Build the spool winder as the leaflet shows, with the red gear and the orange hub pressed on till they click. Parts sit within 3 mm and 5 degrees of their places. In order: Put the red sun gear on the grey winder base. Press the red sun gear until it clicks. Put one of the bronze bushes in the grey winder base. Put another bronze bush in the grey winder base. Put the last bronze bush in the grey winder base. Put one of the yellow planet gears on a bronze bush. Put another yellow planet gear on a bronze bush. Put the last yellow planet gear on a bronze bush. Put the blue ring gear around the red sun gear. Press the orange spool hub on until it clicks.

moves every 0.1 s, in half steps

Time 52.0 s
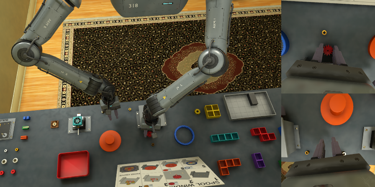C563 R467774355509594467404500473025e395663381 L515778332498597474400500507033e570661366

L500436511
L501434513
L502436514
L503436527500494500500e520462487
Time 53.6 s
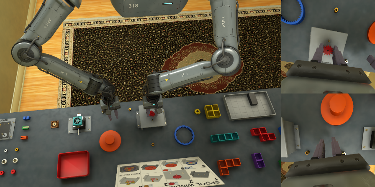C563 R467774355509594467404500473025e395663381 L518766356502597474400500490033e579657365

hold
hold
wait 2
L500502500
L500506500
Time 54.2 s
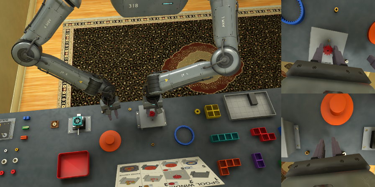C563 R467774355509594467404500473025e395663381 L518766356502597474400500490033e579658365

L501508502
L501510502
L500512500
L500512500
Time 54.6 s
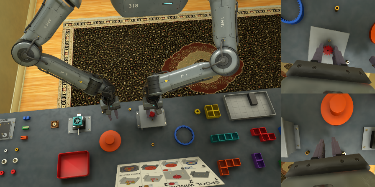C563 R467774355509594467404500473025e395663381 L519769356502597474400500490033e579659366

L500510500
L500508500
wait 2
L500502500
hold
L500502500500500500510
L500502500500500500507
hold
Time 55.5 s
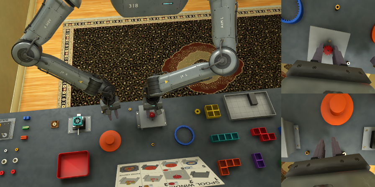C563 R467774355509594467404500473025e395663381 L519770356502597474400500490033e579660366

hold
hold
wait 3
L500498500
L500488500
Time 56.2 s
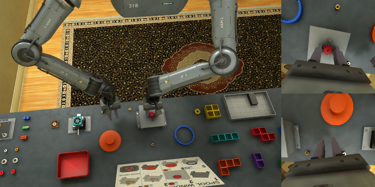C563 R467774355509594467404500473025e395663381 L519770356502597474400500490040e579660366

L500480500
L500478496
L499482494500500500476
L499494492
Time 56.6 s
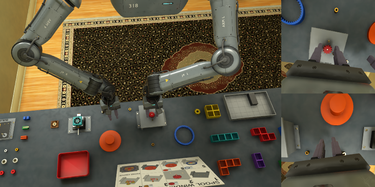C563 R467774355509594467404500473025e395663381 L519765356502597474400500490040e580657365

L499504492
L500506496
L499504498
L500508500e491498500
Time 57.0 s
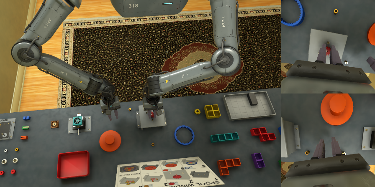C563 R467774355509594467404500473025e395663381 L518766354502597474400500490016e579658365

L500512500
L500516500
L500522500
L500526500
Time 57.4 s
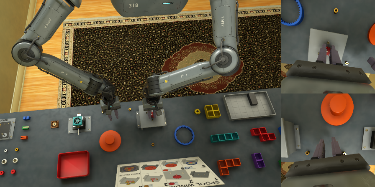C563 R467774355509594467404500473025e395663381 L518767355502597474400500490016e578657365

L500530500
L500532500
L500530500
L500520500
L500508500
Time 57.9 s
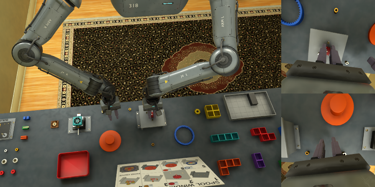C563 R467774355509594467404500473025e395663381 L518767355503597475400500490016e578658365

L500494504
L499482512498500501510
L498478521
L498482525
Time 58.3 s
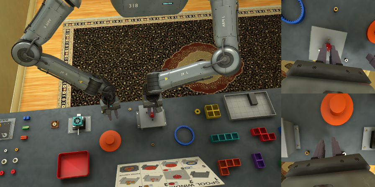C563 R467774355509594467404500473025e395663381 L518764358502597474400500490016e579657365

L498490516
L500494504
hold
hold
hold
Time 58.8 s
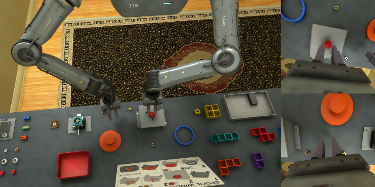C563 R467774355509594467404500473025e395663381 L518763359502597474400500490026e580656365

hold
hold
R498480501 L503480497
R492462506500502500500 L512460488499502498500
R476466515500514500500 L535464465497508499500
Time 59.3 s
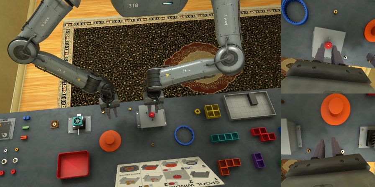C563 R466770356509594467404500474025e393661382 L519758358502596474400500491026e581654364

R459482531503526501500 L556480444496512500500
R452494541503530501500 L570488436494514501500
R447500539502530499500 L568488432494514501500e569456502
R449510538502530499500 L568486432494516501500
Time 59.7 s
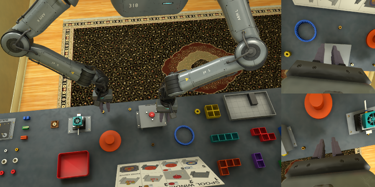C563 R455768364501594467400501498025e386658388 L535754343499595469400500503026e595645363

R454518534501526502500 L568486432494516501500
R474524520500516500500 L570488436494514501500
R490526502 L564488437494514501500
R499522494 L553490448496512500500e545486517
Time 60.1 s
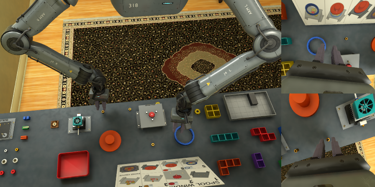C563 R450772368498594467400500508025e385659392 L548752330495594465401500513026e608638366

R501514497 L538492463496508500500e537502519
R500508500 L519496483e523502512
R500502500 Le506502504
L499500498500500500500
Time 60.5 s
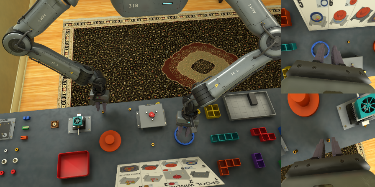C563 R450774367498594467400500508025e385660391 L553750325494593464401500517026e613638369

hold
R500504500
R500520496
R500536491
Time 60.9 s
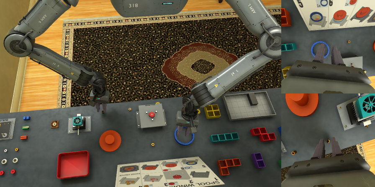C563 R450777367498594467400500508025e386661391 L553750325494593464401500517026e613638369

R502538490
R501530493500500500486
R498520496
R499512498
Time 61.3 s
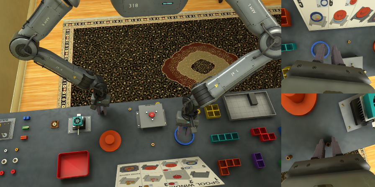C563 R450783365498594467400500508025e389665390 L553750325494593464401500517026e613638369

hold
hold
hold
R500500500500500500493
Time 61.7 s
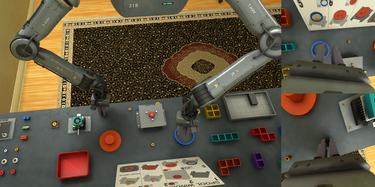C563 R450783365498594467400500508013e390665390 L553750325494593464401500517026e613638369

R500500500500500500493
R500500500500500500494
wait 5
R508476503
R521456502
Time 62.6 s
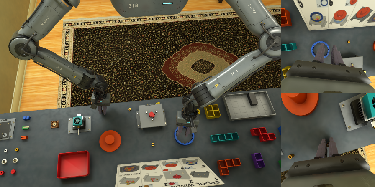C563 R451780366498594467400500508012e389665390 L553750325494593464401500517026e613638369

R549458491e513502481
R580468482e540524467
R596472475
R596472475
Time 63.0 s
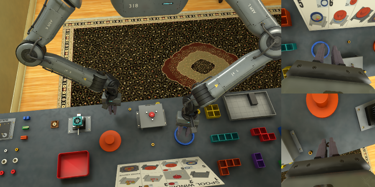C563 R466773362498594467400500508012e396668385 L553750325494593464401500517026e614638369

R596472475
R596472475
R595472477
R595472477
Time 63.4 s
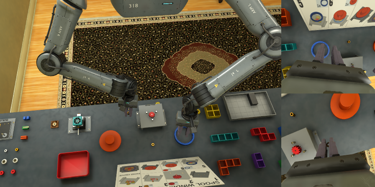C563 R490766356498594467400501508012e412679380 L553750325494593464401500517026e613638369

R594472476e600536479
R594472476
R593472474
R589476478
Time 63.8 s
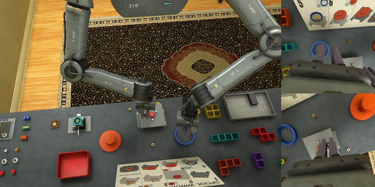C563 R511760350498595467400500508012e435686376 L553750325494593464401500517026e613638369

R565498484
R539522489
R517530495
R504524498
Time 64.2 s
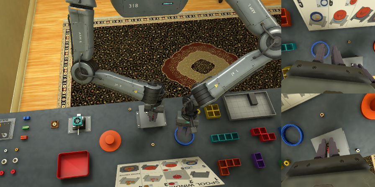C563 R519763348497594467400500508012e445686374 L553750325494593464401500517026e613638369

R500516500
R498510501
R500506500
R500504500
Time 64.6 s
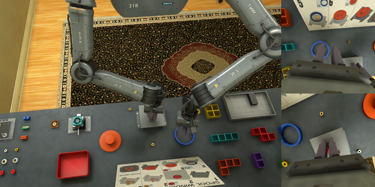C563 R519766348498594467400500508012e445686374 L553750325494593464401500517026e613638369

hold
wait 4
R500502500
R501504497
hold
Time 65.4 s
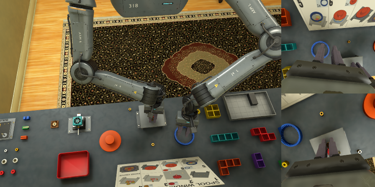C563 R519767348498594467400500508012e445686374 L553750325494593464401500517026e613638369

R502502499
R500506500
R500508500
R500512500
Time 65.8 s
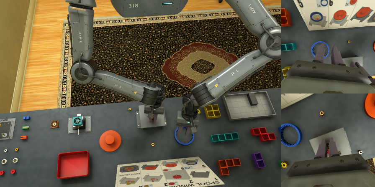C563 R519768348498594467400500508012e445686373 L553750325494593464401500517026e614638369

R498516501
R500512500
R500508500
hold
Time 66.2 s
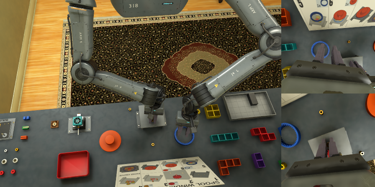C563 R519770348498594467400500508012e445686373 L553750325494593464401500517026e613638369

hold
hold
R500500500500500500510
R500500500500500500507
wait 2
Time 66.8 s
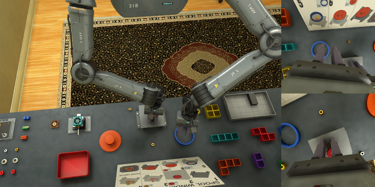C563 R519770348498594467400500508022e445686373 L553750325494593464401500517026e613638369

R496488502500498500500 L487506499500502500500
R494464505500496500500 L461518500500508500500
R479448516500488500500 L433530501500514500500
R457448532501476502500 L414538503500518500500
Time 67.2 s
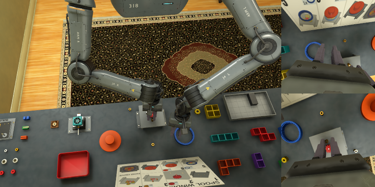C563 R516762351500594467400501500019e442685374 L543755325491593465403500524026e607641367

R441460544501468502506 L403542504500520500500
R433478552500464500500 L401542504500520500500e414534484
R430492555500464500500 L418546502500518500500
R429498556500464500500 L444550497500516500500
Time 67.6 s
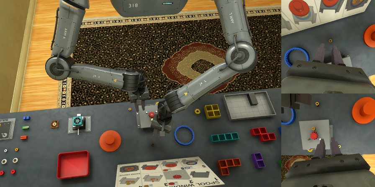C563 R503757361507594468403500477022e422680375 L524764325487593466407500537026e590649363

R435512555502464499500 L473548494500510500500
R441526548502464499500 L490536493
R449542542500466500500 L498526495
R457556537500468500500 L500518496500500500500
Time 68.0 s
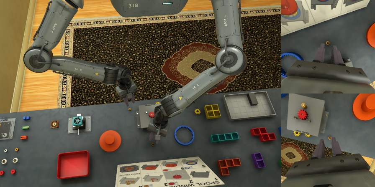C563 R488765373516595472414500449025e404670378 L521773324485593467409500541026e583655365

R470556522500474500500 L500512500
R489542505
R501528497499498498500 L501500497
R505518498
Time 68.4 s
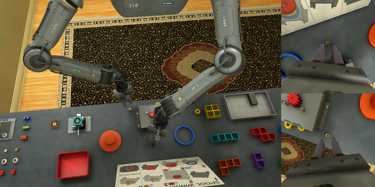C563 R486773374519595473419500442025e402669379 L521774324486593467409500541026e582656365

R502510499
R501504497
hold
R500500500
hold
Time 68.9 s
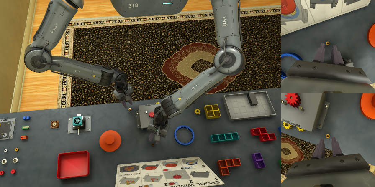C563 R486774374519595473419500442025e403670379 L520774324486593467409500541026e582656365

L499510498
L498528495e492530512
L497538493e490540517
L498536495
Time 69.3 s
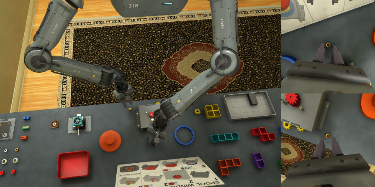C563 R486774374519595474419500442025e403670379 L520780322486593467409500541026e581662367

L498526495500500500485
L498514496
L499506498
hold
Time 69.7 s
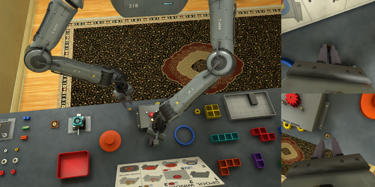C563 R486774374519595473419500442025e403670379 L520783322486593467409500541013e578664368

hold
L500502500500500500493
L500502500500500500493
L500502500500500500494
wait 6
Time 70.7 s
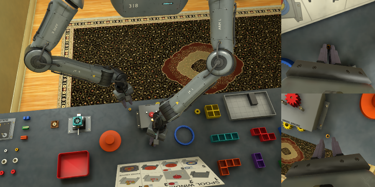C563 R486774374519595473419500442025e403670379 L520783322486593467409500541013e578664368

L502476505500502500500
L506450513500504500500
L508438518500506500500
L508438532500508500500
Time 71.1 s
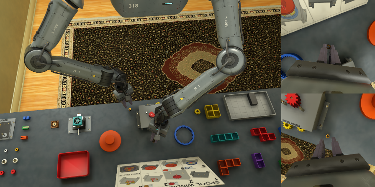C563 R486774374519594473419500442025e403670379 L521772325484593467410500544013e585658366

L508446558502508499500
L510458581502508499500
L510466596500508500500
L510468601500508500500e539482504
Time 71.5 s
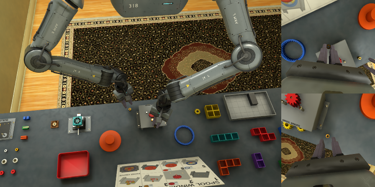C563 R486774374519595473419500442025e403670379 L523763344482593468413500550013e596652366

L510470601500510500500e530484504
L509476594500510500500
L508500571502508499500
L505524546502506499500e513526514
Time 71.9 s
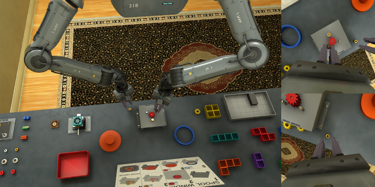C563 R486774374519595473419500442025e403670379 L525760362481593470417501556013e601650367

L501528522e514532518
L501524506e509528516
L499518498
L499510498
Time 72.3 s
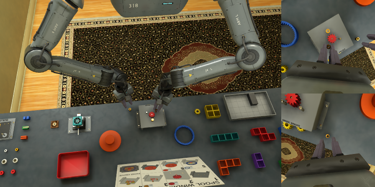C563 R486774374519595473419500442025e403670379 L525765363480593470417500556013e603656370

L500506500
hold
hold
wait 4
R502518495 L502504499
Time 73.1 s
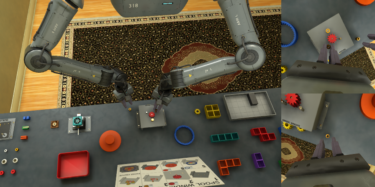C563 R486774374519595473419500442025e403670379 L525765363480593470417500556013e602657370

R507536490 L502506499
R508540492 L502508499
R504532494500500500486 L500508500
R500520496 L498512501
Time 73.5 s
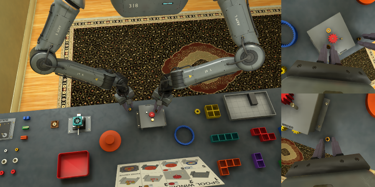C563 R487781373519595473419500442025e407674379 L525767363480593470417500556013e602657370

R501512497 L500514500
L500512500
L500508500e506512508
L500504500e509512509
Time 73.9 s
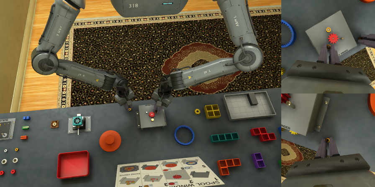C563 R487783372519595474419500442013e407674379 L525770363480593470417500556013e602659371

R500500500500500500497
hold
R500500500500500500493
R500500500500500500493
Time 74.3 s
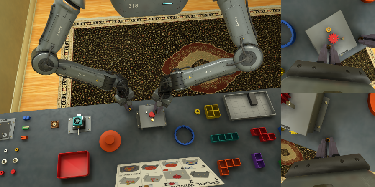C563 R487783372519595474419500442012e407674379 L525770363480593470417500556013e603660372

R500500500500500500494
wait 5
L500500500500500500510
L500500500500500500507
hold
hold
hold
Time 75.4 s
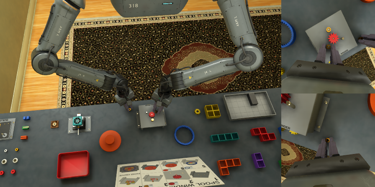C563 R487783372519595474419500442012e407674379 L525770363480593470417500556020e603660372

hold
R499486503 L503488501
R496464506 L509468500500498500500
R505448502500498500500 L527464501500488500500
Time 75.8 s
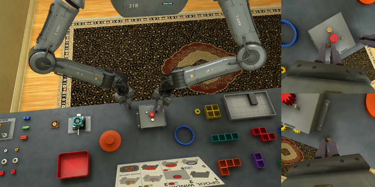C563 R487778373519595474419500442012e405673379 L527765363481593470416500555020e604658372

R521442493500494500500 L552478503500476500500
R543442483500492500500 L570490506500470500525
R561448471500490500500 L578496507500466500500
R574450465500488500500 L578498507502466499500
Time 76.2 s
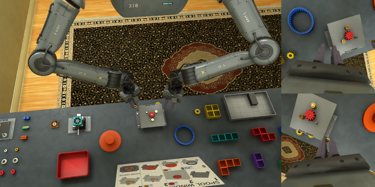C563 R498766368521594475423500436012e408671375 L542763365488593466406500533031e616657377

R576450464501486502500 L578500507502466499500
R563468470501486502500 L576500508500466500500e548490534
R541500479500488500500 L576502508500468500500e545486532
R522522490500492500500 L575502506500468500500
